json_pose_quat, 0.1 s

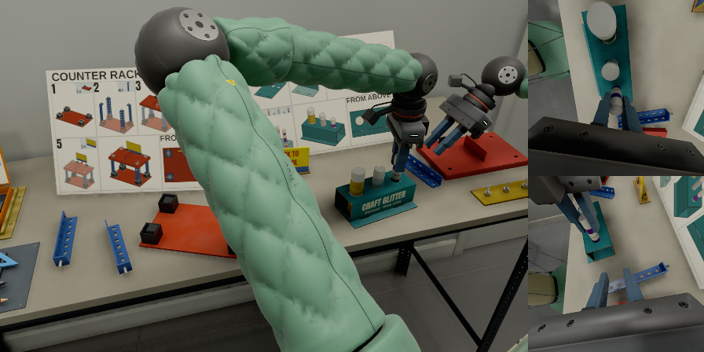R 607 -316 97, 13 66 -74, 98 -19 0, 27. L 592 -191 102, 0 0 -100, 90 -43 0, 19. Camera 11 438 679, 72 -36 -60, -47 -88 -3
{"right": {"position": [0.607, -0.316, 0.097], "rotation": [0.230, -0.718, -0.594, -0.280], "gripper": 0.027}, "left": {"position": [0.592, -0.191, 0.102], "rotation": [0.002, 0.846, 0.533, -0.001], "gripper": 0.019}}

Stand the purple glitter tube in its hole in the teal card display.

{"left": {"position": [0.593, -0.191, 0.078], "gripper": 0.017}}
